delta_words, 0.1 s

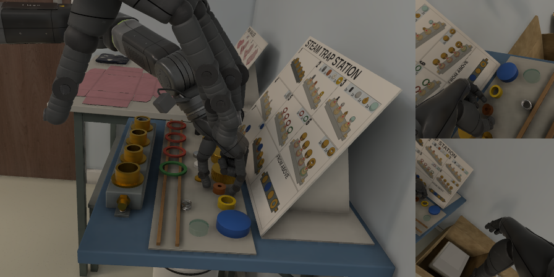R -38 103 260, 0 100 0, 99 0 12, 96, tips 15 -12 123, 21 106 124, 4 106 125, -13 107 122, -28 104 102. L 64 367 609, 0 100 0, -94 0 34, 21, tips 15 -22 124, 15 -72 125, 7 -43 74, -10 -40 66, -21 -39 59. Base. Camera 386, 5 41 91, 99 -11 0

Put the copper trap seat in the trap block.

R right 0 L away 1 cw 2 close 6t500496500i500505500m500500500r500500500l500500500 B500500500
